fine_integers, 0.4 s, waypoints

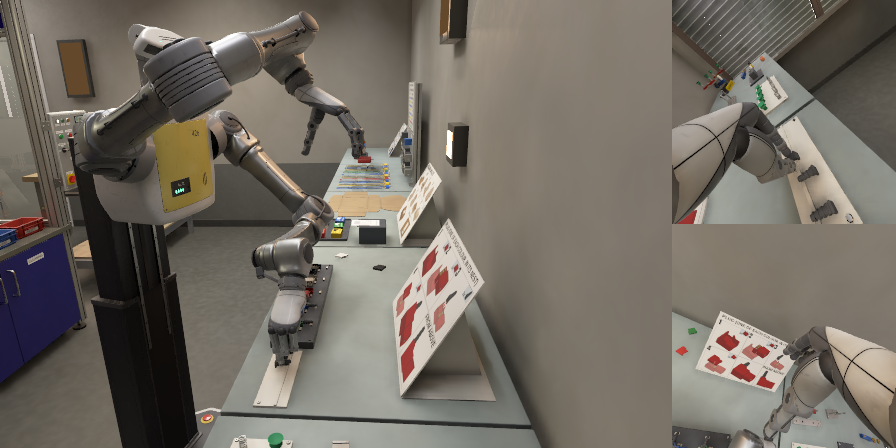R 541 -26 1335, 0 0 -100, 100 0 0, 104, tips 9 -10 133, 25 112 135, 7 113 135, -11 113 131. L 475 -207 899, 2 -4 -100, -22 97 -4, 0, tips 16 -37 134, 18 -59 136, 7 -48 69, -11 -45 62. Base. Camera 878 -979 1475, -31 90 -30, 95 32 -3
54063,-2632,133471,-22200,-22202,13,10370,876,-996,13307,2490,11223,13493,654,11267,13535,-1140,11307,13135,47453,-20720,89896,-3457,31099,-686,41,1630,-3711,13448,1782,-5911,13552,710,-4832,6940,-1069,-4542,6201,0,0,0

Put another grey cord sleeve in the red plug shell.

54122,-2470,133415,-22213,-22210,29,10370,877,-993,13308,2491,11221,13493,655,11266,13535,-1140,11305,13136,50453,-13045,90678,-3459,31132,-694,0,1728,-4504,13259,1889,-5211,13353,710,-4745,7158,-1069,-4506,6397,-4,9,3
